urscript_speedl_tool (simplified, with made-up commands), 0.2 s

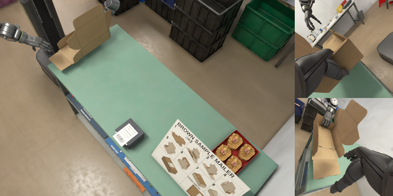R -565 1096 918, 14 99 2, 99 -14 8, 81, tips 12 -11 103, 18 88 105, 3 90 105, -11 90 102, -24 88 86. L -266 1208 1194, -2 100 -2, 79 3 61, 3, tips 13 -32 104, 17 -48 105, 3 -47 105, -10 -46 102, -24 -44 91. Base. Camera 2084, 4 88 48, 100 -4 0

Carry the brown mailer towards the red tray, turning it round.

right: speedl(in_tool([0.000, 0.000, 0.000, 0.00, 0.00, 0.00]), a=5)
right: rq_move(0)
right: set_thumb([0.000, 0.000, 0.000])
right: set_index([0.000, 0.000, 0.000])
right: set_middle([0.000, 0.000, 0.000])
right: set_ring([0.000, 0.000, 0.000])
right: set_little([0.000, 0.000, 0.000])
left: speedl(in_tool([0.000, 0.000, 0.000, 0.00, 0.00, 0.00]), a=5)
left: rq_move(255)
left: set_thumb([0.000, 0.000, 0.000])
left: set_index([0.000, 0.000, 0.000])
left: set_middle([0.000, 0.000, 0.000])
left: set_ring([0.000, 0.000, 0.000])
left: set_little([0.000, 0.000, 0.000])
set_base([-0.001, 0.032, -0.06])
